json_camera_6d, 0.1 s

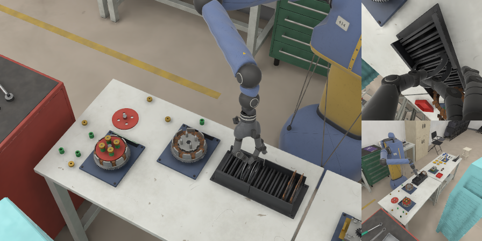R 256 154 1933, 1 88 47, 89 -22 41, 33, tips 0 1 169, 15 103 172, -15 11 174. Base. Camera 1749, -3 -62 -79
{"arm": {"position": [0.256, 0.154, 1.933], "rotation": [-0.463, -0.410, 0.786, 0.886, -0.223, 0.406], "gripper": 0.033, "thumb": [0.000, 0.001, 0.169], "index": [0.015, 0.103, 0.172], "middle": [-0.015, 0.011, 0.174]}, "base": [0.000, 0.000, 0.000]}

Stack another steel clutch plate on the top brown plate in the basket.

{"arm": {"position": [0.256, 0.153, 1.934], "rotation": [-0.463, -0.408, 0.787, 0.887, -0.222, 0.406], "gripper": 0.018, "thumb": [0.000, 0.013, 0.163], "index": [0.015, 0.103, 0.172], "middle": [-0.015, -0.003, 0.167]}, "base": [0.000, 0.000, 0.000]}
